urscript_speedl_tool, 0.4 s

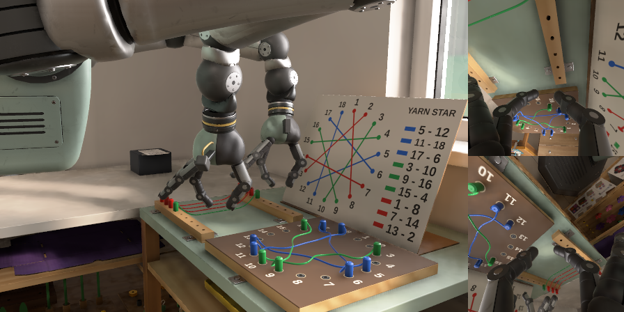R -28 216 776, -1 96 26, -98 -7 20, 24, tips 0 -22 145, 23 103 129, 0 20 147, -23 103 129. L 105 217 947, -2 96 -28, 98 8 18, 24, tips 0 22 145, 23 -103 129, 0 -20 147, -23 -103 129. Base. Camera 313, 0 17 99, 100 0 0

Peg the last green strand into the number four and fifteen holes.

speedl(in_tool([-0.167, 0.167, 0.057, 0.01, -0.01, 0.05]), a=5) # right
rq_move(205) # right
set_thumb([0.000, 0.000, 0.000]) # right
set_index([0.000, 0.000, 0.000]) # right
set_middle([0.000, 0.000, 0.000]) # right
set_ring([0.000, 0.000, 0.000]) # right
speedl(in_tool([0.151, -0.023, -0.038, 0.11, 0.03, 0.41]), a=5) # left
rq_move(206) # left
set_thumb([0.000, 0.000, 0.000]) # left
set_index([0.000, 0.000, 0.000]) # left
set_middle([0.000, 0.000, 0.000]) # left
set_ring([0.000, 0.000, 0.000]) # left
set_base([0.000, 0.000, 0.000])
